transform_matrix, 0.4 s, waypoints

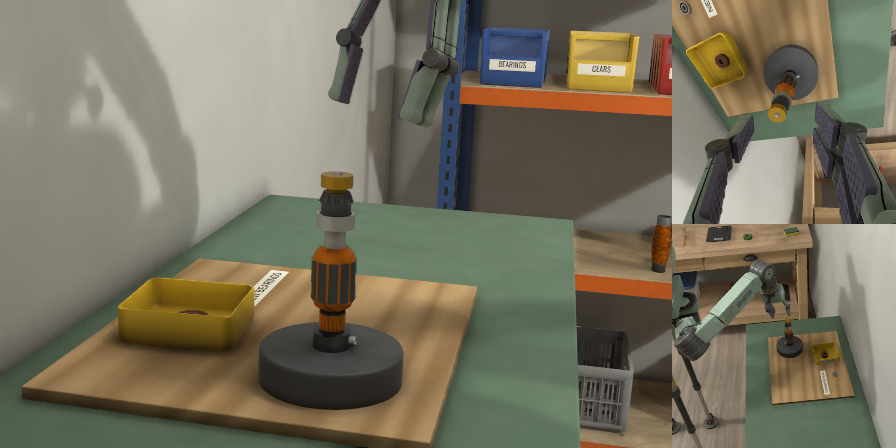R 639 -70 1077, 22 18 -96, -94 29 -16, 60. Camera 502 691 1160, 21 -95 -24, -97 -23 3
matrix: -0.254 -0.942 0.218 0.639 -0.939 0.295 0.179 -0.070 -0.233 -0.159 -0.959 1.077; gripper: 0.060

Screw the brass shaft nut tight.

matrix: -0.178 -0.888 0.425 0.593 -0.874 0.341 0.347 -0.108 -0.453 -0.309 -0.836 1.091
